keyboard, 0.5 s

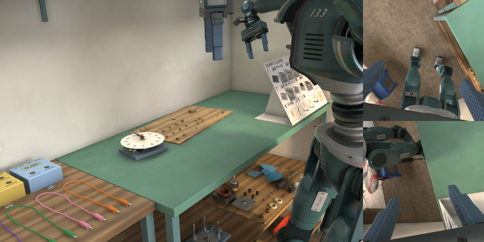R 313 246 1589, 8 83 -55, -64 46 61, 70. L 65 121 843, 0 100 0, -6 0 100, 110. Base. Camera 571, -2 32 95, 100 5 0

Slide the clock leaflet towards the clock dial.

B -29 -35 0.4
